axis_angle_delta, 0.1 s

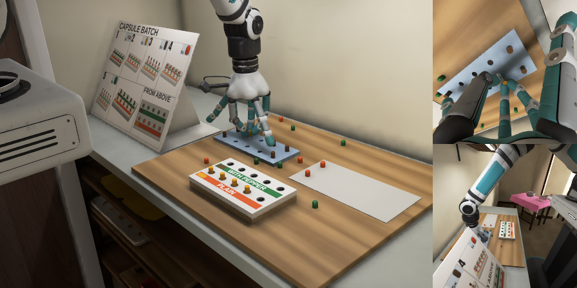R 637 155 37, 0 0 -100, 100 0 0, 6, tips 0 -10 147, 109 -36 132, 6 9 147, -7 9 147, -112 -36 130. Base. Camera 2 -589 451, 53 74 -41, 79 -61 -8

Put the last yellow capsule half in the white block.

position: 0.0 0.0 0.4; gripper: 0.0; thumb: 0.0 0.8 -0.5; index: -0.5 0.2 0.5; middle: -0.4 -0.6 -0.4; ring: 0.5 -0.7 -0.5; little: 0.7 0.2 0.5
base: 0.0 0.0 0.0
